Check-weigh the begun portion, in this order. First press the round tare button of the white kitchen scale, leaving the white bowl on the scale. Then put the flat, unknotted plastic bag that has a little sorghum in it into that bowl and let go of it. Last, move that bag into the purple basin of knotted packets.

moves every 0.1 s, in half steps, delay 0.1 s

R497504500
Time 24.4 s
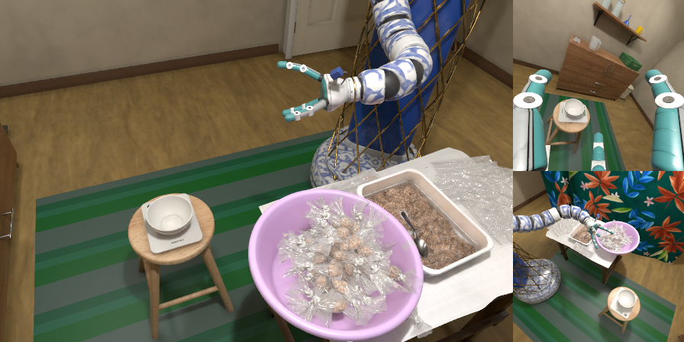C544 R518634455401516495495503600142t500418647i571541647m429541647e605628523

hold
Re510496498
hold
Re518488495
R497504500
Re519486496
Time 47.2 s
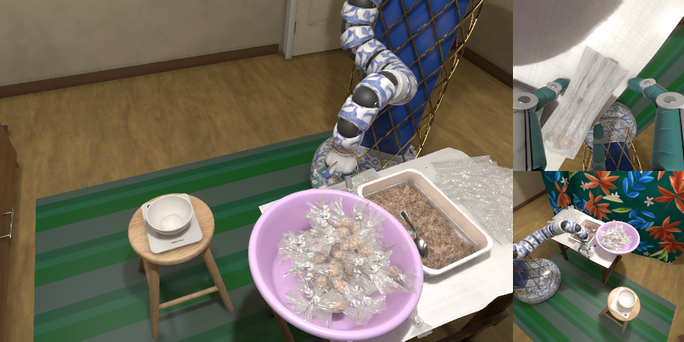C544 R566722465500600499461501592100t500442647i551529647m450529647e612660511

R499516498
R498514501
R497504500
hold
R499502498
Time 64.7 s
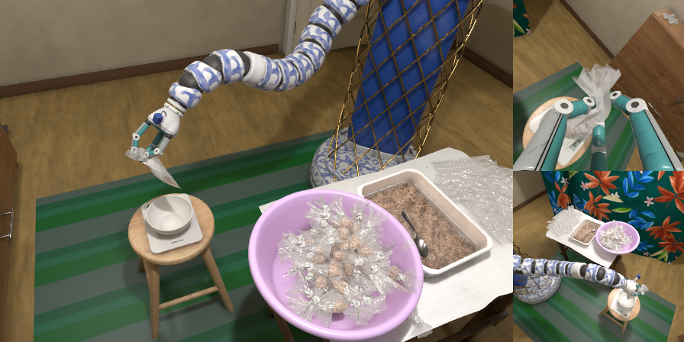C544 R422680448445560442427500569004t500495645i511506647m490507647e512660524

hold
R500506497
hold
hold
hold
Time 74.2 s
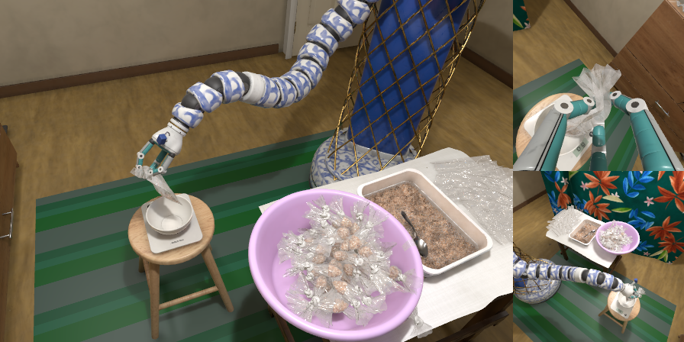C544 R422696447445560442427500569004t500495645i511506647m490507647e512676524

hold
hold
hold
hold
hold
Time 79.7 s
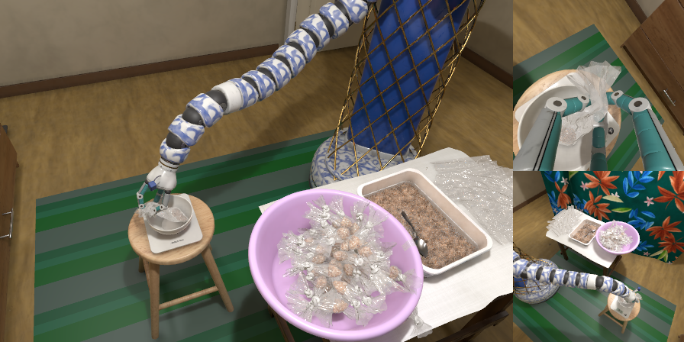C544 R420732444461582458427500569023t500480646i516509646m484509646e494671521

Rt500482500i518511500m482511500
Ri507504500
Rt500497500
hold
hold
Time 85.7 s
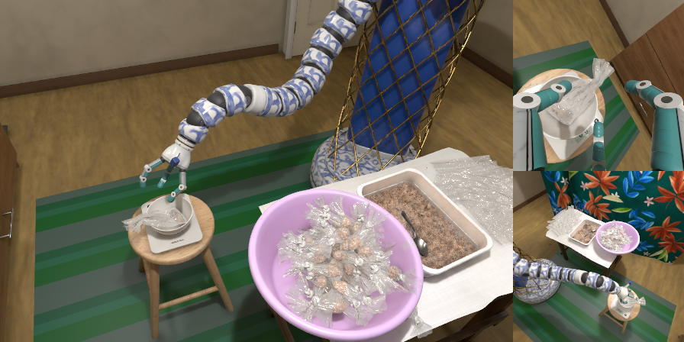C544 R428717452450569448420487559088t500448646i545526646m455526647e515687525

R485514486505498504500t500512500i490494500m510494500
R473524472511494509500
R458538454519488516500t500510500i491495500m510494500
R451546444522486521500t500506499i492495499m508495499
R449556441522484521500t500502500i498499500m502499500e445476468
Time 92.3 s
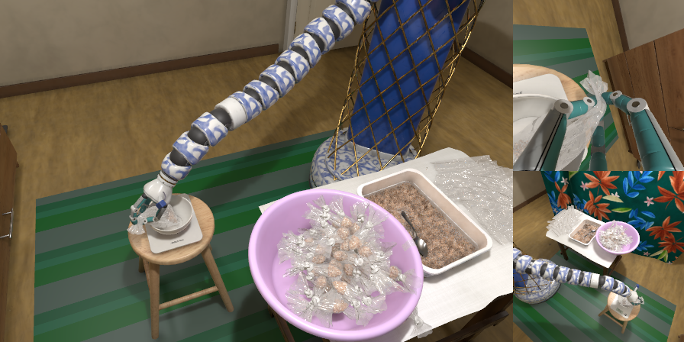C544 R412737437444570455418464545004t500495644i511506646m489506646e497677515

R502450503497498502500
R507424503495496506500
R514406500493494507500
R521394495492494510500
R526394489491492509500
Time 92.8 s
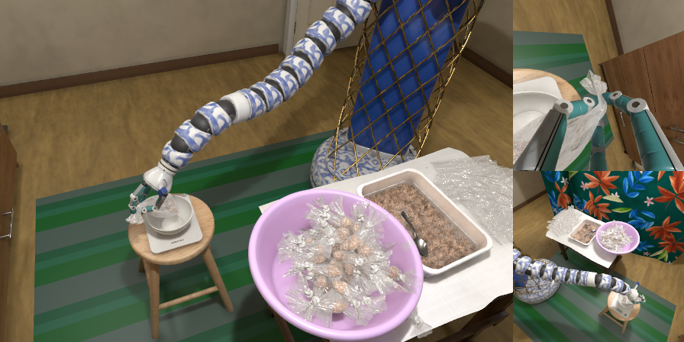C544 R414722437444566451418463544004t500495644i511506646m489505646e501679517

R530394484491490511500
R532400480490490510500
R534412479491490511500
R529428479493492507500
R526440482493492507500
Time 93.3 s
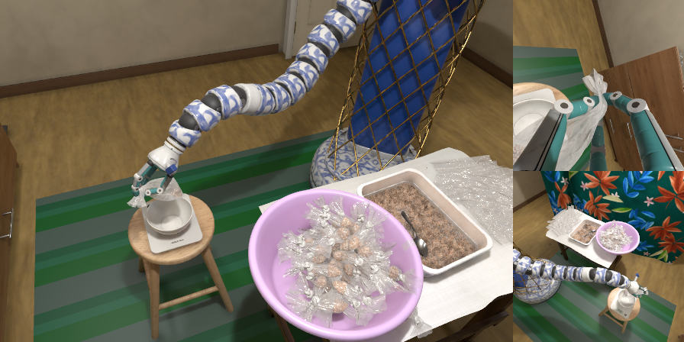C544 R420702434443560444418460541004t500495644i510507646m489505646e508678517

R518462487
R509482491
hold
R499500498
hold
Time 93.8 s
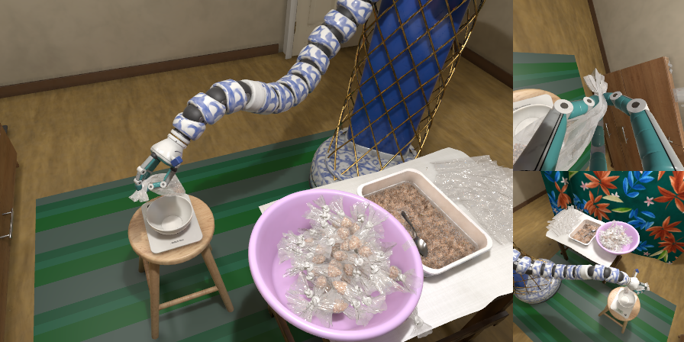C544 R424693432443556440418459540004t500495644i510507646m489505646e510677516

hold
hold
hold
R498502497
hold
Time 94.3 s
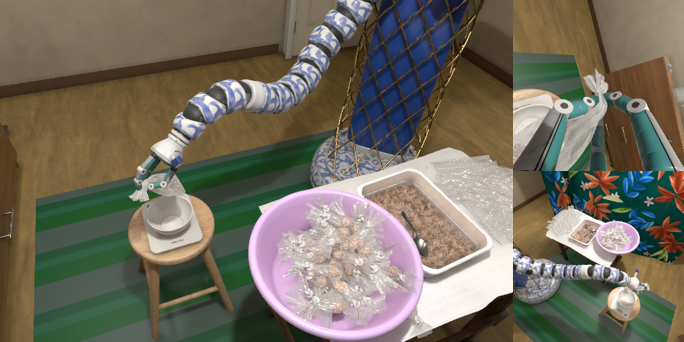C544 R424693432443556440418459540004t500495644i510507646m489505646e511677516

hold
hold
hold
hold
R518492487500496500500
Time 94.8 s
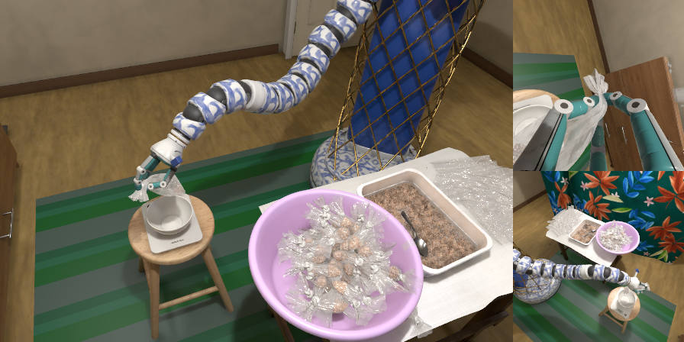C544 R424693432443556440418459540004t500495644i510507646m489505646e510677516

R539478472500492500500
R565460454498486501500
R579448445500484503500
R589444439498482501500
R594442436498480501500
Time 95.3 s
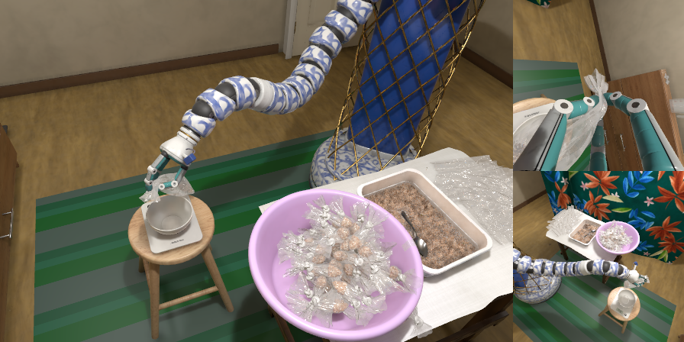C544 R433687426447555436416459535003t500495644i510507646m489505646e515675513

R593440437498480501500
R593438434498480501500
R594444436498482501500
R596452435498482501500e547460467
R601460431498482501500e549464465
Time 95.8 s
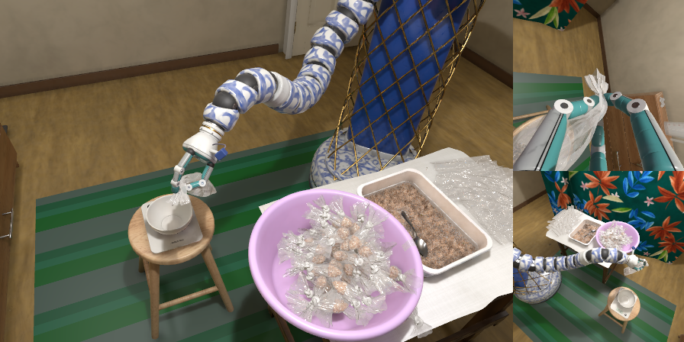C544 R456672411456554428412458522003t500495644i510507646m489505646e524668505

R603466430500482500500
R606478428500484500500
R606484428500484500500
R605494426500486500500
R605498426499486498500
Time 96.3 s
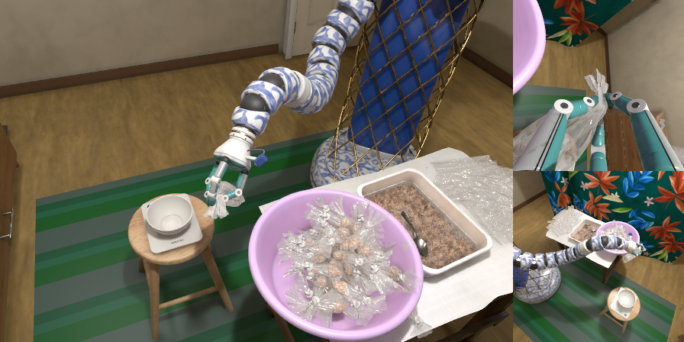C544 R479665395465553423410457511003t500495644i510507646m489505646e536662497

R606502425499486498500
R605504426499486498500
R607506427500486500500
R607508427500486500500
R606510428500486500500e539480472
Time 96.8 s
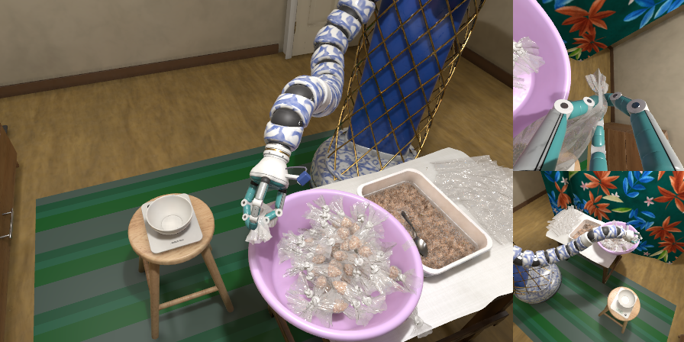C544 R503665379473553420409458502003t500495644i509507646m489505646e546659490

R603520428500488500500e535480473
R598544434502488499500
R591562441502486499500
R571588455502486499500
R553606468503488498500
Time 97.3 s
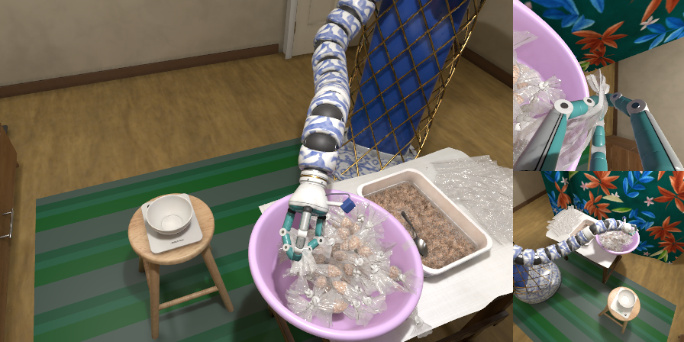C544 R525672365481554418410457493003t500495644i509508646m490506646e554656484

R535610480503492498500
R522602489503494498500
R511578495502496499500
R506558498502496499500
R502536499
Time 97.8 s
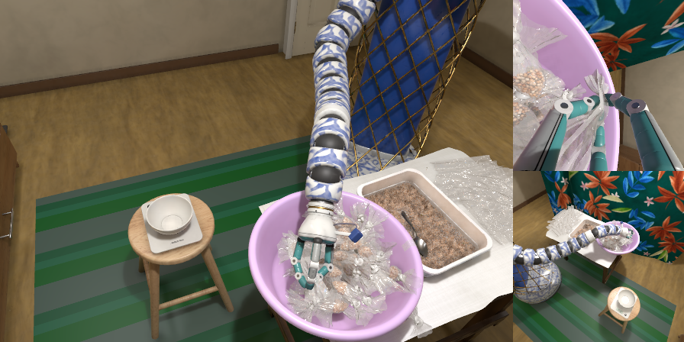C544 R532692361485556418410458488003t500495644i509508646m490506646e556664483

hold
hold
hold
hold
hold
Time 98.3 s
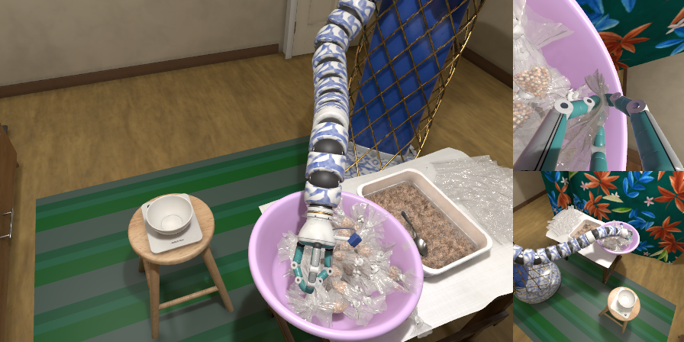C544 R532695361486556418410459487003t500495644i509508646m490506646e555665483

hold
hold
hold
hold
hold
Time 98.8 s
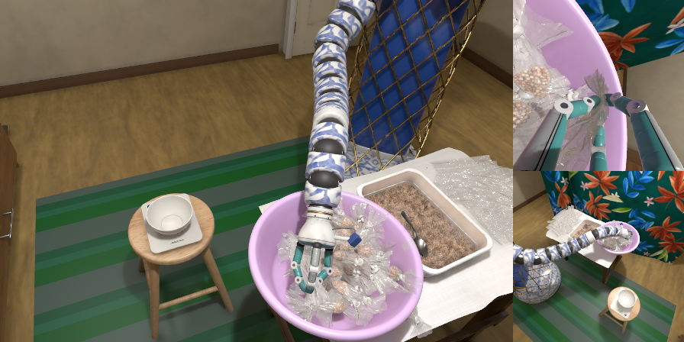C544 R532695361486556418410459487003t500495644i509508646m490506646e555665483

R500504500
hold
hold
hold
hold
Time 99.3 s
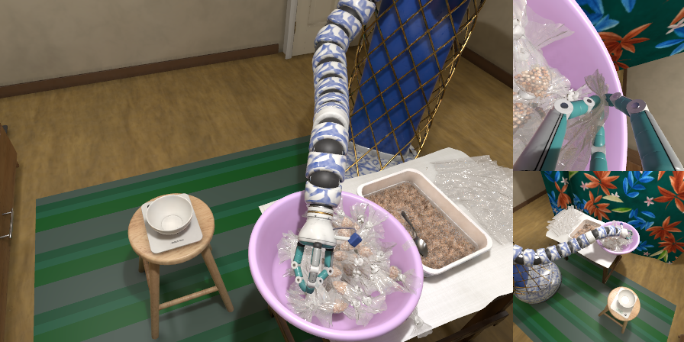C544 R532695361486556418410459487003t500495644i509508646m490506646e555665483

hold
hold
hold
hold
hold
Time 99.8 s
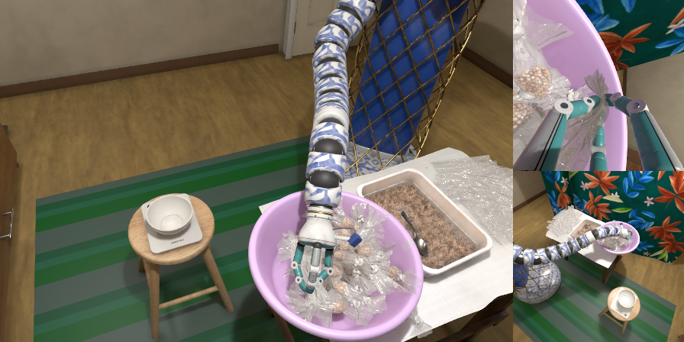C544 R532695361486556418410459487003t500495644i509508646m490506646e555665483

Rt500486502i507501500m494503500
Rt500475502i520508500m482511500
Rt500459500i534517499m467519499
Rt500461500i534519500m467519500
Rt500470500i527516500m473515500
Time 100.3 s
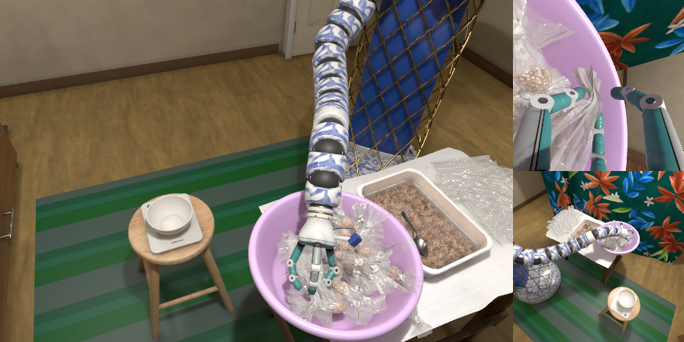C544 R532695361486556418410459487044t500470646i526514646m474515646e555665483

Ri515509501m485509501
Rm493504500
hold
Ri500501500
hold
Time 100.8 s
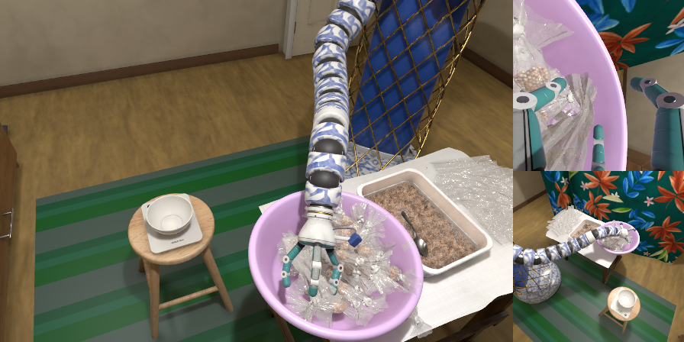C544 R532695361486556418410459487104t500440646i552530647m448530647e555665483

hold
hold
hold
hold
hold
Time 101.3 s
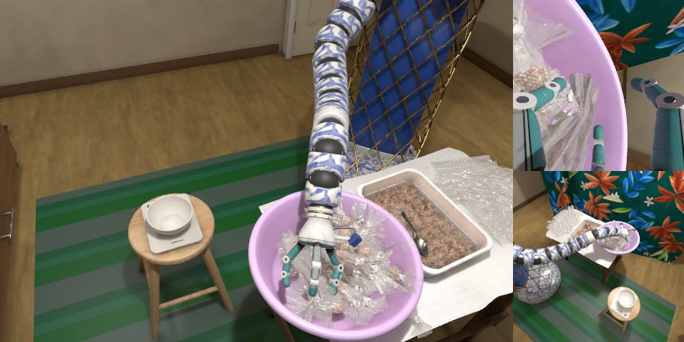C544 R532695361486556418410459487104t500440646i552530647m448530646e555665483

hold
hold
hold
hold
hold
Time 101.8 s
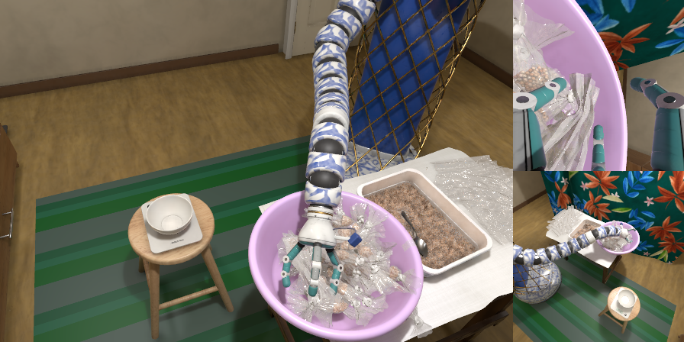C544 R532695361486556418410459487104t500440646i552530647m448530646e555665483

hold
hold
R497500500
R497490500
R498474501
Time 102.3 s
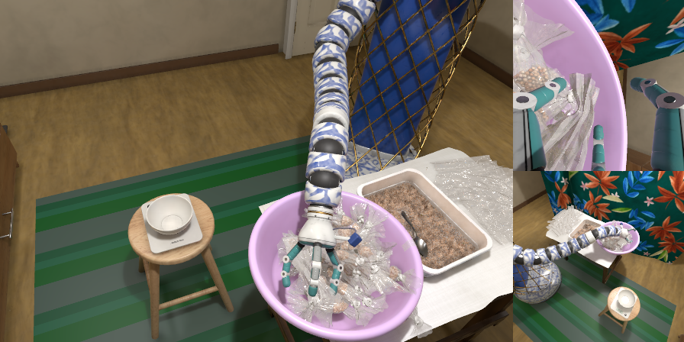C544 R532694361486556418410459487104t500440646i552530647m448530646e555665483

R501442504e502468499
R501416512e506458501
R503400522e511454505
R504400534
R506402547
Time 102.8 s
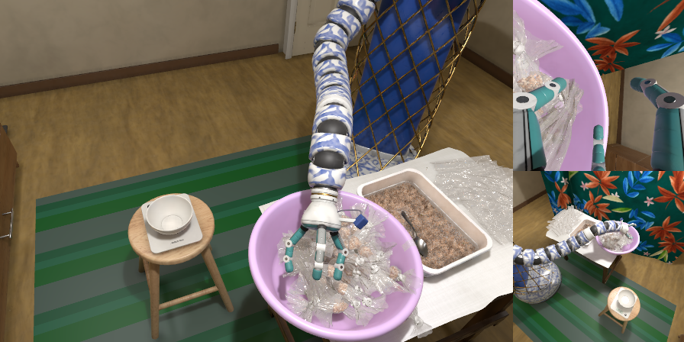C544 R533679364486556418410458487104t500440646i552530647m448530646e556659483

R508408553
R505416555
R507432551
R506444543
R504456534
